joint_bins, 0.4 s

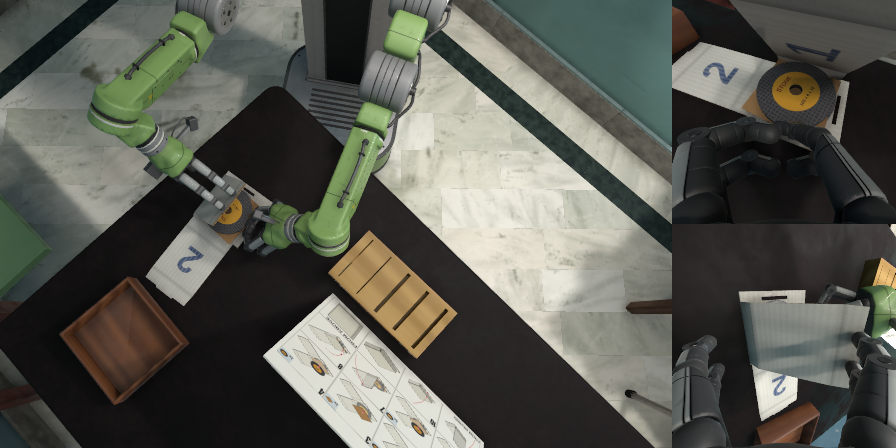R joints 16 -2 75 39 79 -129 -24, 582 -204 945, 23 48 -84, 36 76 53, 126, tips 18 -81 142, 18 81 142, -18 81 143, -18 -81 143. L joints -11 42 25 19 78 -99 30, 633 -103 875, -6 -74 -67, -100 10 -1, 0, tips 4 -5 144, 18 -11 108, -18 -11 108, -18 11 108. Torso joints 677. Base. Camera 810 118 1951, -19 -3 -98, -18 98 1

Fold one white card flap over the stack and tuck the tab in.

102 142 122 121 92 123 145 255 128 128 128 128 128 128 128 128 128 128 128 128 128 122 134 130 128 127 130 0 127 130 129 128 128 128 128 128 128 128 128 128 128 128 128 128
